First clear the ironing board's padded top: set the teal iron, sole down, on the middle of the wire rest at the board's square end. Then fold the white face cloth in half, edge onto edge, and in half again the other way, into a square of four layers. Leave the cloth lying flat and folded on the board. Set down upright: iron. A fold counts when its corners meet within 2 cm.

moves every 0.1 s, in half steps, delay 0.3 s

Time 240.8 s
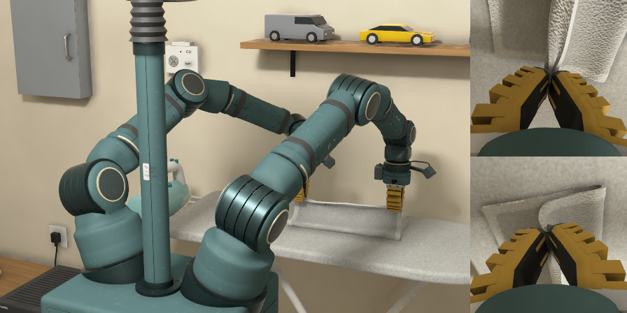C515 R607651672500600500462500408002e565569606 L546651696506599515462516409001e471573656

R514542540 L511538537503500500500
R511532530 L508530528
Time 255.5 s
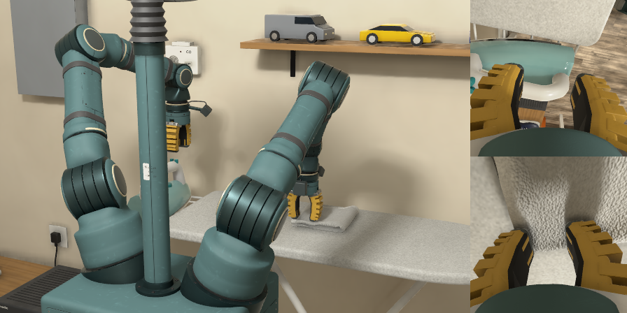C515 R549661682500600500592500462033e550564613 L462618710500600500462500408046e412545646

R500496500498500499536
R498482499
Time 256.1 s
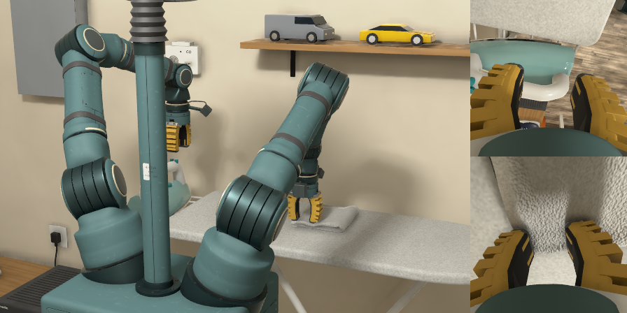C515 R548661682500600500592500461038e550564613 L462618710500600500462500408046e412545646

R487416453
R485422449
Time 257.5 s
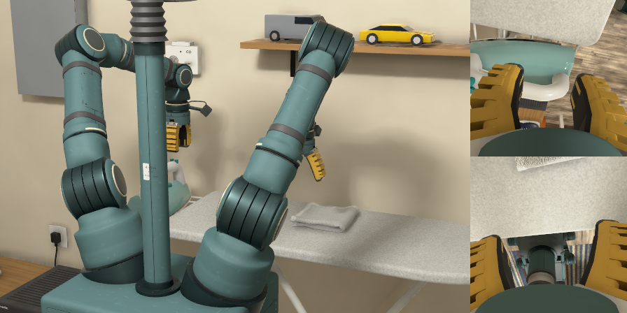C515 R544628666500600500592500461071e548541590 L462618710500600500462500408046e412545646

hold
hold
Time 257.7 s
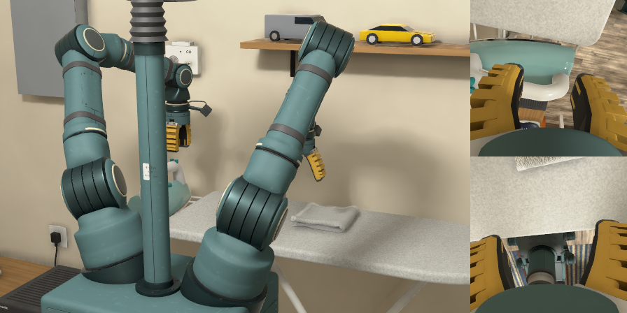C515 R544628666500600500592500461071e548541590 L462618710500600500462500408046e412545646

hold
hold
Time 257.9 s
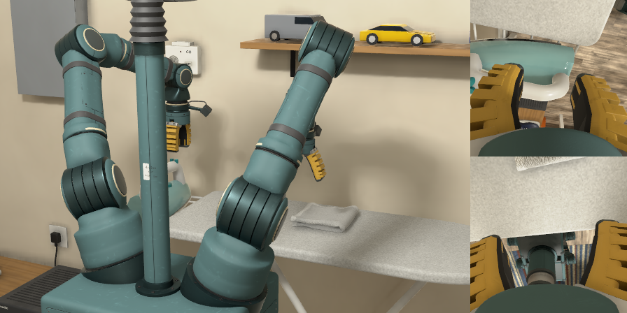C515 R544628666500600500592500461071e548541590 L462618710500600500462500408046e412545646

done
